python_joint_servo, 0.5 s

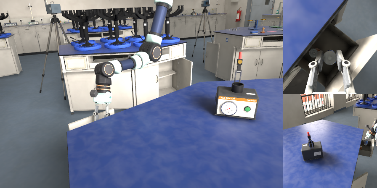R joints 50 15 76 16 -69 142, 376 -362 143, 43 -13 -89, -27 -96 0, 32. Torso joints 271. Base. Camera 1201 -230 608, -92 6 -39, 8 100 -4
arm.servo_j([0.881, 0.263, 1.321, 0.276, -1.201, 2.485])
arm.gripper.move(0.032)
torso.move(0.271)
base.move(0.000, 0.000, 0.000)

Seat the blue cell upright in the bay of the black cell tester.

arm.servo_j([0.882, 0.266, 1.308, 0.277, -1.191, 2.481])
arm.gripper.move(0.019)
torso.move(0.298)
